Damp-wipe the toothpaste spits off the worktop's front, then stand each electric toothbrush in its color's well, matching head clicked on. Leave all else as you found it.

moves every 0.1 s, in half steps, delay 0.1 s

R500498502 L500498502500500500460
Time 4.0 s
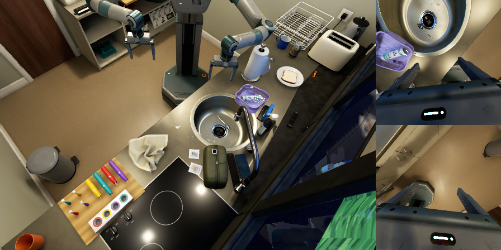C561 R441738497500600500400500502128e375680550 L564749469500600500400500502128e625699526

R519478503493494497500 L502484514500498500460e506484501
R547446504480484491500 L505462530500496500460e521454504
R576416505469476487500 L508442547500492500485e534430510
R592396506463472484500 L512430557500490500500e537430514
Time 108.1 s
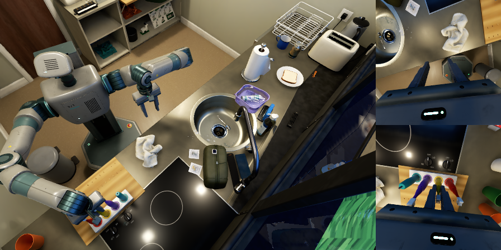C561 R414754273501600499430500428014e337701306 L464738396506600493419500441060e503703465

R496516501
R496504501502500502518e507498503
R496502501
hold
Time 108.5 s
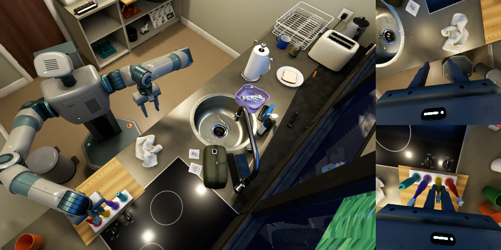C561 R414756272500600500430500428032e337701306 L464738396505600493419500441060e503704465

R496490503
R491488508
R474490523
R454490539
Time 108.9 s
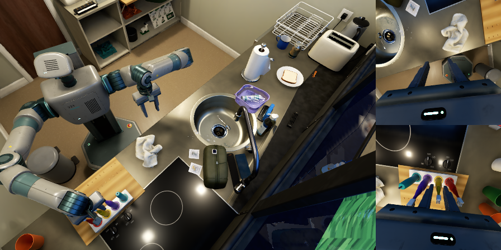C561 R413754273500600500430500428032e336700306 L464738396506600493419500441060e503703466

R431490549
R415494550
R397506541e387488481
R385522528e379500481
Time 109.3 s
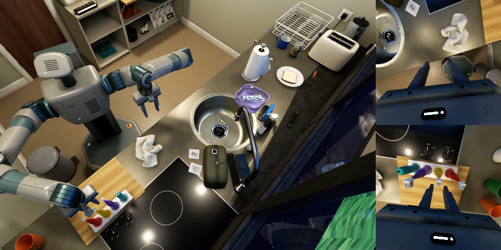C561 R402754280500600499430500428032e320697304 L464738396505600493419500441060e503703466

R375532518e373508482
R372538512e371518484
R370538511e374522488
R372538511e375526494
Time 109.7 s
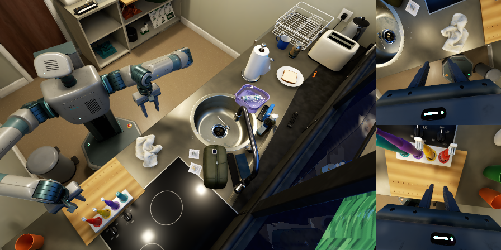C561 R383759283500600500430500428032e300698301 L464738396505600493419500441060e503704466

R372536511e376530498
R378536511e385532502
R410526510e418524504
R446514505
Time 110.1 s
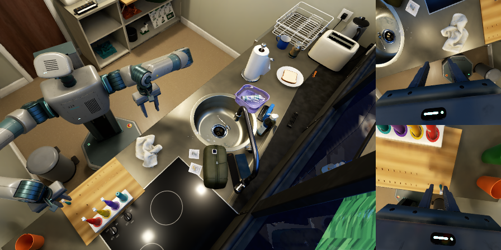C561 R364765284500600500430500428032e281702302 L463738396505600493419500441060e503704466

hold
R494500501
hold
hold
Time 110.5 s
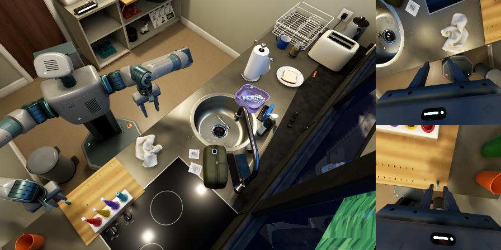C561 R362765284500600500430500428032e279703302 L464738396506600493419500441060e503704466

R498534502
R501570504
R501600504
R501608506e501544482
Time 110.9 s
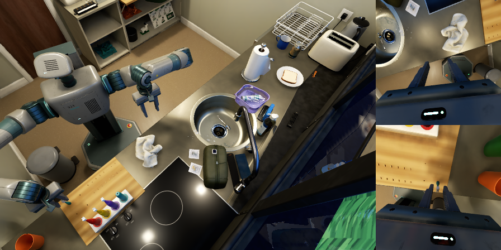C561 R362774285500600500430500428032e279707300 L463738396506600493419500441060e503704466

R501588504
R499562504
R499532504
R498516502
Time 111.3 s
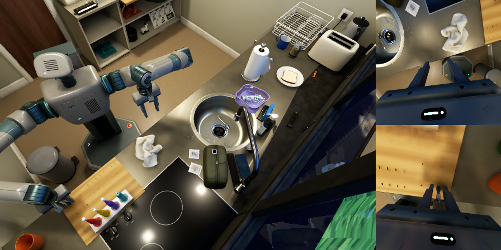C561 R362785285500600500430500428032e279711299 L463738396506600493419500441060e503704466

hold
hold
hold
R498498502500500498468
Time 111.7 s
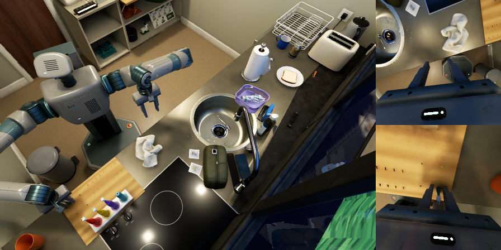C561 R362786285500600500430500428032e279712298 L464738396506600493419500441060e503704466

hold
hold
hold
R500480500
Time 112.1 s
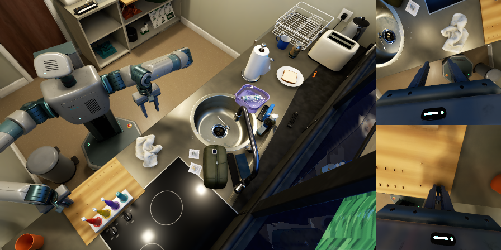C561 R362786285500600500430500428014e278712298 L463738396506600493419500441060e503704466

R500450500
R509422503
R524408508
R550410518e556450508
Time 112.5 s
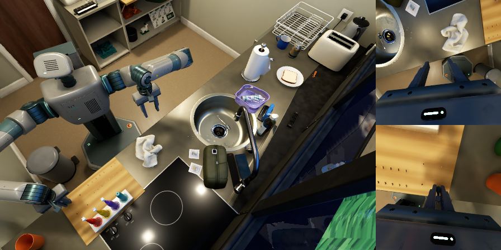C561 R363777285501600500430501428014e279708300 L463738396506600493419500441060e503704466

R576414525e583446508
R597420532e601444510
R608422534
R611424533
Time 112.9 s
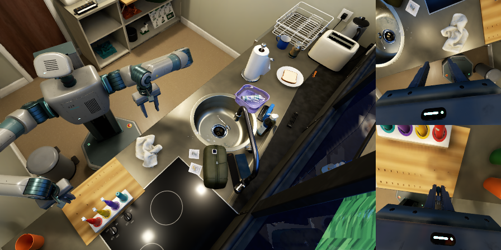C561 R377764289500600500430500428014e292700301 L464738396506600493419500441060e503704466

R612424535
R612424535
R612424535e621460531
R614424535e622460537
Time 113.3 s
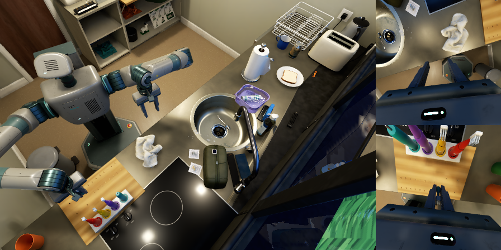C561 R395753294500600500430500428014e310693304 L464738396506600493419500441060e503704466

R614424535
R611426533
R608430527
R604438514
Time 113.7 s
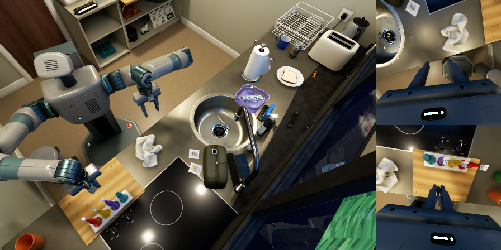C561 R413741299500600500430500428014e329688311 L464738396506600493419500441060e503703466

R597450495
R588464472
R579476453
R563488452
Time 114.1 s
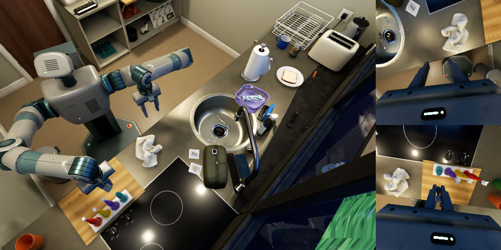C561 R428734296500600501430501428014e348690319 L464738396506600493419500441060e503703466

R538504465498500500500
R515514481
R503512493
hold
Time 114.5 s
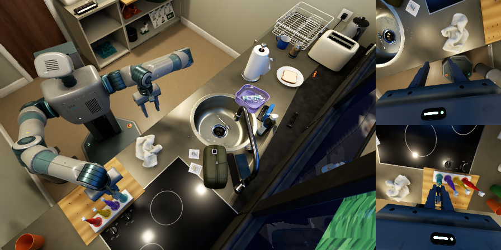C561 R433735291500600500430500428014e357693322 L464738396506600493419500441060e503703466

R496502501
hold
hold
hold
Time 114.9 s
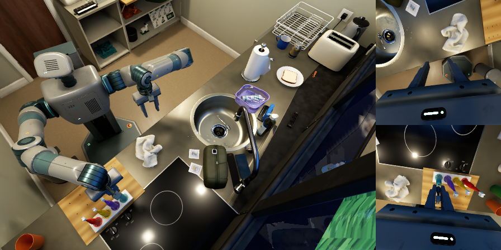C561 R433736291500600500430500428014e357693322 L464738396506600493419500441060e503703466

hold
hold
hold
R494498501
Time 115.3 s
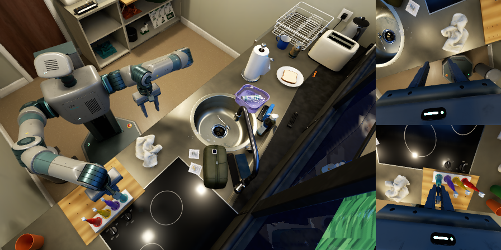C561 R433736291500600500430500428014e357693322 L464738396506600493419500441060e503703466

hold
hold
hold
hold
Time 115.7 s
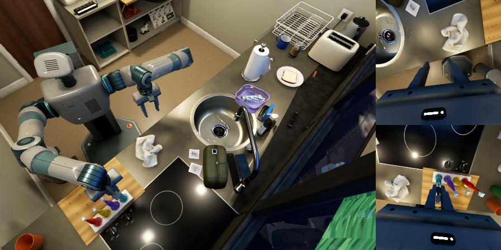C561 R433736291500600500430500428014e357693321 L464738396506600493419500441060e503703466

R496512501
R496526499
R496536499
R494536499e492510487
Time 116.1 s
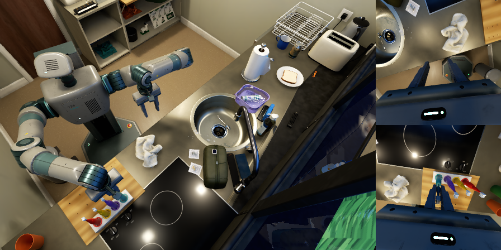C561 R433739291500600500430500428014e355694320 L464738396505600493419500441060e503703466

R496530501
R496522503
R496512503
R496506501
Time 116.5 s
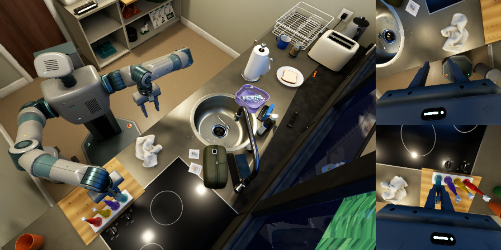C561 R433743291500600500430500428014e354695318 L464738396505600493419500441060e503703466

hold
hold
R496510501
R496520503
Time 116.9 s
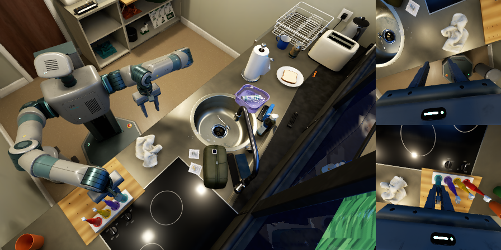C561 R433744291500600500430500428014e354695318 L464738396506600493419500441060e503703466

R496528501
R496534501
R498534498
R498540500
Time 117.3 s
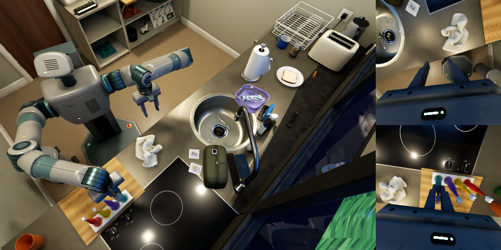C561 R432745291501600500430500428014e353695317 L463738396506600493419500441060e503703466

hold
hold
hold
R498530498
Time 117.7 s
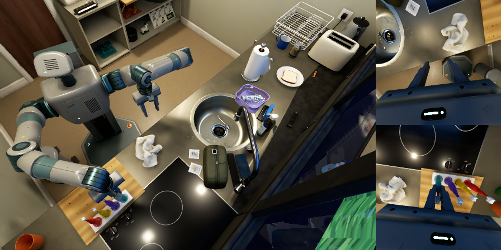C561 R432746291501600499430500428014e352696317 L463738396506600493419500441060e503703465

hold
hold
R498516498
R498504498500498502518
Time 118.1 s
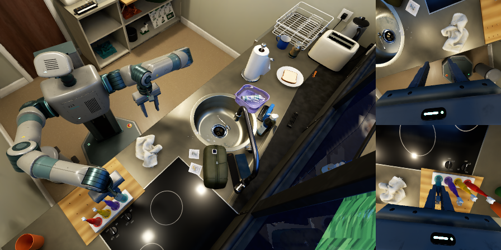C561 R432746291501600500430500428014e352696317 L464738396506600493419500441060e503703465

R498500498
hold
hold
R492490510
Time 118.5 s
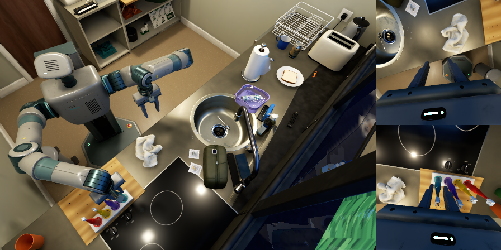C561 R433747291500600500431500428032e353696317 L464738396505600493419500441060e503703465

R476490525
R456488540500500498540
R435482546495502493540
R420478543490502488540
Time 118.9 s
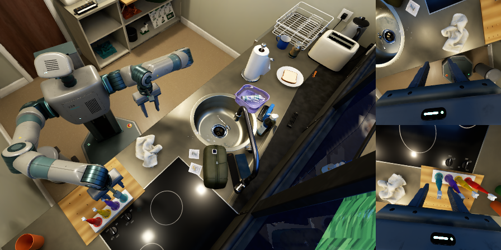C561 R428746295500600499431499428072e345693315 L464738396505600493419500441060e503703466

R412476528477500476540e349452472
R406476510470500467527e325454476
R404474499462500458500
R402472495459500454500
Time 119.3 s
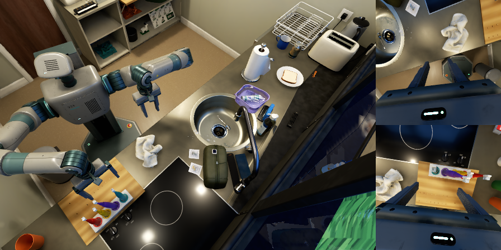C561 R414742298515597484430499429128e319685311 L464738396505600493419500441060e503703466

R399470493457498453500
R402470495457498455500
R425476499467498465500
hold
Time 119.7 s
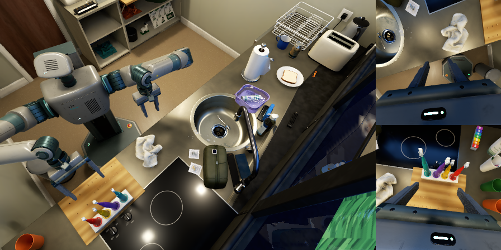C561 R400738296538584462430500428128e290684311 L463738396505600493419500441060e503704466

hold
hold
hold
hold
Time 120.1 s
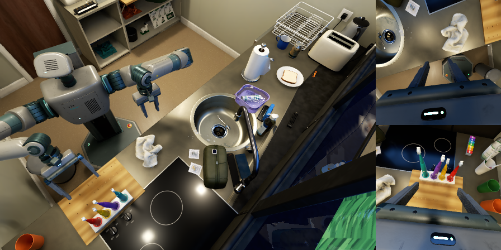C561 R398737297541582460430500428128e286685311 L464738396505600493419500441060e503703466

R508490488500500500460
R520484476500500500460e522496500
R532478464500500500460
R536476461500500500460
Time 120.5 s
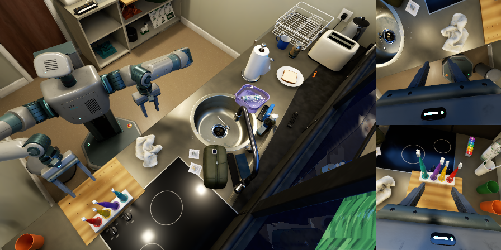C561 R400735294541582460430500428070e288684311 L464738396506600493419500441060e503704466

R537476459500500500464
R537476459
R537482459
R538486461
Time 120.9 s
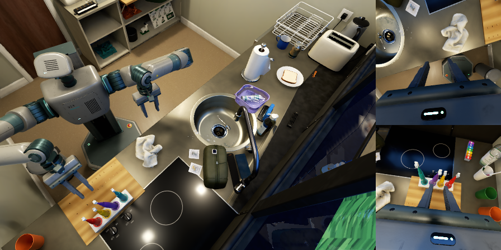C561 R406732287541582460431500428034e294684310 L464738396506600493419500441060e503704466

R538494461
R538498461e541506493
R540502460e541508493
R536502463e540508495
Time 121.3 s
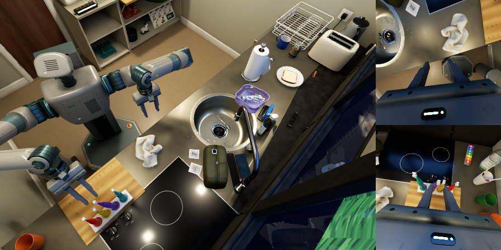C561 R413731281541582460431500428034e300685309 L464738396506600493419500441060e503703466

R526500475
R516500485
R512498500
R516498509
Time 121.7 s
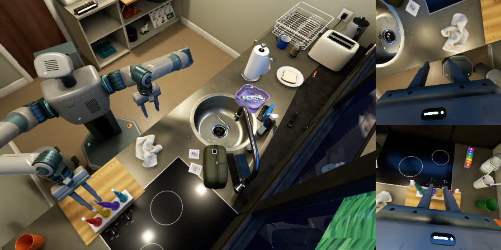C561 R417732277541582460431500428034e304686309 L464738396506600493419500441060e503704466

R521498515
R525498516
R527498516
R525498516
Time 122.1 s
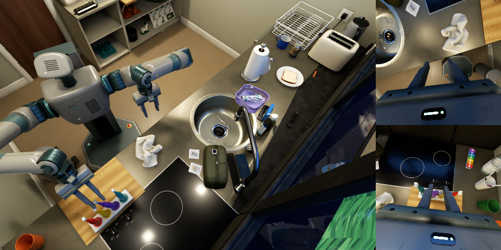C561 R421732279541582460430500428034e308685309 L464738396506600493419500441060e503704466

R517498513
hold
R501498504
R498498502500500498489
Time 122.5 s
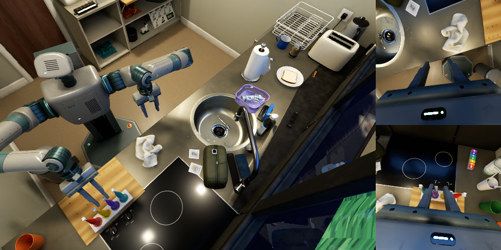C561 R423732281541582460430500428034e311685310 L464738396506600493419500441060e503704466

hold
hold
hold
hold
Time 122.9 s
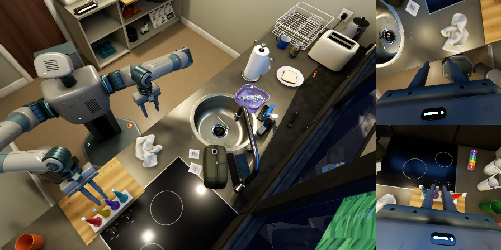C561 R423732281541582460430500428023e310685310 L464738396506600493419500441060e503704466

hold
hold
hold
hold
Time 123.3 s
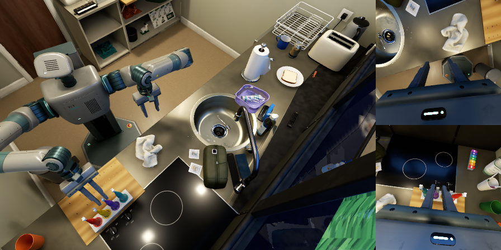C561 R423732281541582460430500428023e310685310 L464738396506600493419500441060e503704466

hold
R494498503
R479496518
R460494536
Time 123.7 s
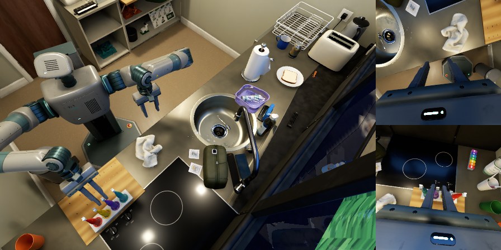C561 R423732281541582460430500428023e310685310 L464738396505600493419500441060e503704466

R444494551
R437494556500500500540e447484509
R436494560500500500540e445482512
R436494560502500500540e446482514
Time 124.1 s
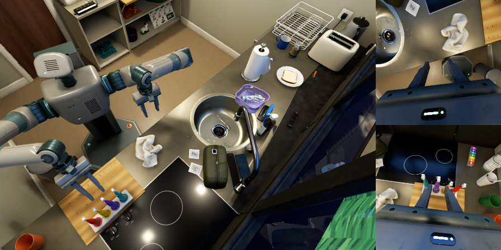C561 R414731289542581459430500428063e301682311 L464738396505600493419500441060e503704466

R436496560502500502540
R436498560502500502540
R436498560500500502532
R439498558
